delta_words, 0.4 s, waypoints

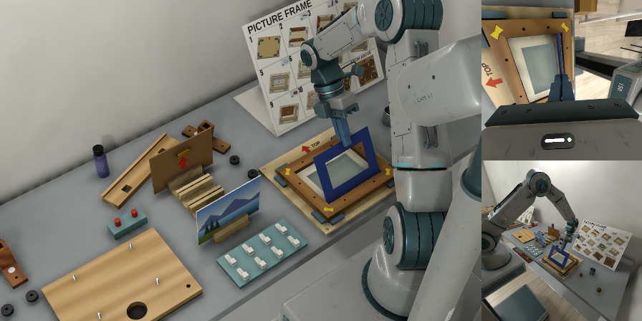R 248 1096 1087, 31 85 -42, 51 -52 -68, 1. Base. Camera 1224, 0 73 68, 100 0 0

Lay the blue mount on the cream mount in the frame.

R right 0 open 29 B500500500
